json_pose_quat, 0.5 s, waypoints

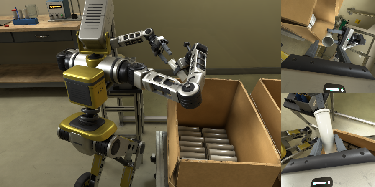R 295 -344 939, 34 55 -76, 85 -53 0, 41. L 348 -258 985, -48 -77 -43, -22 -36 91, 60. Base. Camera -796 -694 1483, 75 41 -51, 46 -89 -4
{"right": {"position": [0.295, -0.344, 0.939], "rotation": [0.168, -0.821, -0.453, -0.303], "gripper": 0.041}, "left": {"position": [0.348, -0.258, 0.985], "rotation": [0.515, 0.812, -0.232, -0.147], "gripper": 0.060}, "base": [0.000, 0.000, 0.000]}

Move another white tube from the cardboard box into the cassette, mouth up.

{"right": {"position": [0.295, -0.345, 0.939], "gripper": 0.028}, "left": {"position": [0.327, -0.286, 0.967], "rotation": [0.520, 0.809, -0.233, -0.146], "gripper": 0.049}}
